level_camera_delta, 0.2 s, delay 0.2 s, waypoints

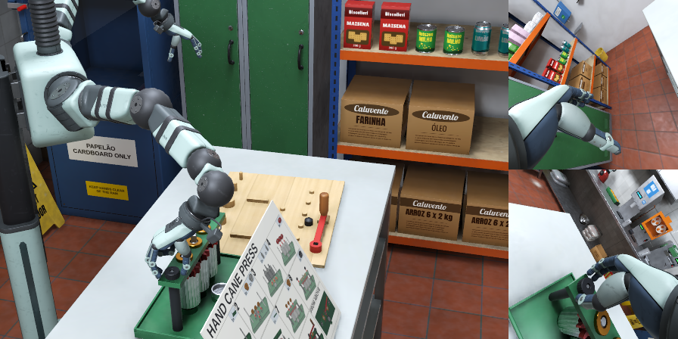R -188 848 1180, 0 100 -1, -100 0 -3, 36, tips 13 15 105, 20 64 105, 5 63 105, -8 34 55. L -245 766 2238, 0 100 0, -93 0 -36, 81, tips 13 10 103, 18 -89 104, 3 -89 105, -11 -90 102. Base. Camera 1013, -1 47 88, 100 3 0

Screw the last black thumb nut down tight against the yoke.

R501501500500449500501t500500500i500500500m500500500r500500500 L500500499500500500500 B500500500
